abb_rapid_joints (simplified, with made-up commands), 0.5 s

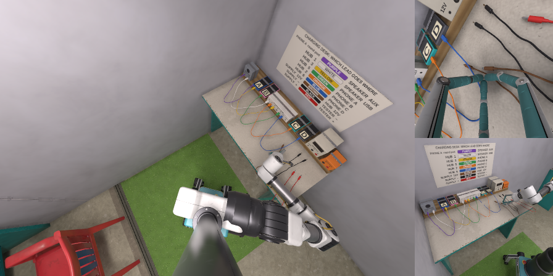R joints -7 56 -36 129 -2 -84 -88, 442 -385 48, 50 -36 -79, -64 46 -61, 3, tips 0 -8 200, 7 4 199, -7 4 199. Torso joints 487. Base. Camera 28 3 1142, 35 9 -93, 24 -97 -1
MoveAbsJ [-6.7,56.0,-36.2,129.0,-1.7,-83.6,-88.5], v10, fine, tool0;
g_MoveTo 2.6;
Set_thumb [0.0,-7.6,199.6];
Set_index [7.0,3.7,199.2];
Set_middle [-6.7,3.6,199.3];
Set_torso [487.4];
Set_base [0.0,0.0,0.0];

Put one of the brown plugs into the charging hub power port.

MoveAbsJ [-4.2,50.6,-38.3,123.2,-2.2,-85.7,-86.1], v80, fine, tool0;
g_MoveTo 3.5;
Set_thumb [0.0,-7.9,199.7];
Set_index [7.6,3.8,199.4];
Set_middle [-7.2,3.8,199.5];
Set_base [0.1,-0.3,0.0];
